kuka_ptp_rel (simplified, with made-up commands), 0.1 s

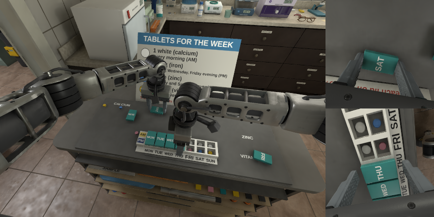R joints 73 14 -95 92 -106 82 -11, 397 3 45, -1 0 -100, -100 -1 1, 76. L joints 68 17 -79 59 -110 82 38, 549 120 31, 0 0 -100, 5 100 0, 55. Torso joints 415. Base. Camera 118 15 507, 67 13 -73, 18 -98 0

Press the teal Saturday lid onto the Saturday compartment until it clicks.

R: PTP_REL {A1 0.94, A2 0.44, A3 0.67, A4 0.99, A5 0.89, A6 0.94, A7 0.23}
L: PTP_REL {A1 0.03, A2 -0.03, A3 -0.02, A4 0.04, A5 -0.03, A6 0.03, A7 0.06}
L: GRIP(44.8)
